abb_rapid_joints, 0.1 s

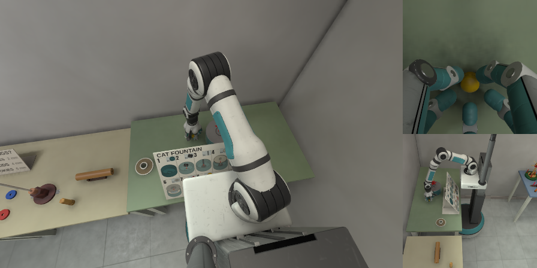R joints -16 58 102 0 20 1, 539 136 32, 0 0 -100, 97 26 0, 34, tips 0 -25 147, 23 -7 147, 15 20 147, -15 21 147, -23 -7 147. Torso joints 827. Base. Head -10 60. Camera 9 176 956, 49 -9 -87, -17 -98 0
MoveAbsJ [-15.8,57.6,102.1,-0.1,19.9,0.8], vmax, fine, tool0;
g_MoveTo 34.5;
Set_thumb [0.0,-24.8,147.2];
Set_index [23.1,-7.2,147.3];
Set_middle [14.6,20.3,146.9];
Set_ring [-15.2,21.0,146.9];
Set_little [-23.0,-7.4,146.9];
Set_torso [827.0];
Set_base [0.0,0.0,0.0];
Set_head [-10.0,59.9];

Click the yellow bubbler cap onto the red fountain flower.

MoveAbsJ [-15.8,59.5,101.1,-0.1,18.9,0.9], vmax, fine, tool0;
g_MoveTo 24.5;
Set_thumb [0.0,-18.8,146.6];
Set_index [17.2,-5.2,146.8];
Set_middle [11.6,15.3,146.9];
Set_ring [-12.2,16.5,146.7];
Set_little [-18.1,-5.5,146.8];
Set_base [-0.1,0.2,0.0];
